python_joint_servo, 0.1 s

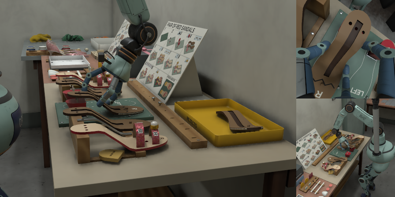R joints -13 42 106 5 60 -82, 300 103 60, -59 -4 -81, -4 100 -2, 76, tips 0 -45 147, 40 24 146, -40 24 146. Torso joints 280. Base. Camera 130 -1028 377, 27 92 -27, 96 -28 1
arm.servo_j([-0.230, 0.729, 1.858, 0.082, 1.050, -1.435])
arm.gripper.move(0.076)
arm.move_thumb(0.000, -0.045, 0.147)
arm.move_index(0.040, 0.024, 0.146)
arm.move_middle(-0.040, 0.024, 0.146)
torso.move(0.280)
base.move(0.000, 0.000, 0.000)

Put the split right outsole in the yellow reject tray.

arm.servo_j([-0.231, 0.718, 1.859, 0.080, 1.057, -1.428])
arm.gripper.move(0.060)
arm.move_thumb(0.000, -0.039, 0.146)
arm.move_index(0.040, 0.020, 0.146)
arm.move_middle(-0.041, 0.021, 0.146)
